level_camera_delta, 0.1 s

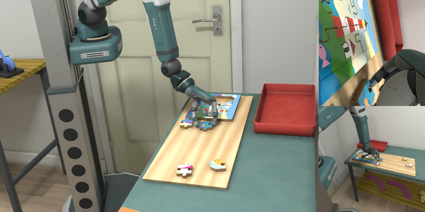R 98 675 1286, -4 85 -53, 99 -1 -10, 27, tips 14 16 125, 15 72 126, 6 44 74. Camera 699, -4 42 91, 99 10 0

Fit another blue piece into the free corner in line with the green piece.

R501499499519519495484t501501500i500495500m500500500
